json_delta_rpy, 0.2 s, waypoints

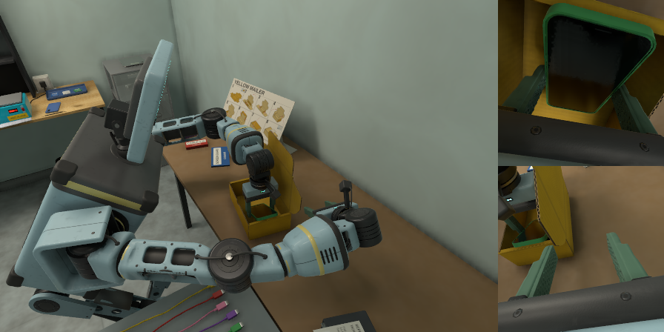R 681 -164 167, -14 86 -49, 99 17 1, 60. L 536 -23 49, 1 -1 -100, -99 -16 -1, 75. Base. Camera 385 -755 783, 12 80 -59, 98 -17 -3

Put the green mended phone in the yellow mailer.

{"right": {"position": {"x": 3.2, "y": -0.9, "z": -2.9}, "rotation": {"roll": 0.1, "pitch": 0.2, "yaw": 0.0}}, "left": {"position": {"x": 2.4, "y": -1.8, "z": -32.0}, "rotation": {"roll": 0.4, "pitch": -0.3, "yaw": 0.0}, "grip": 0.82}}
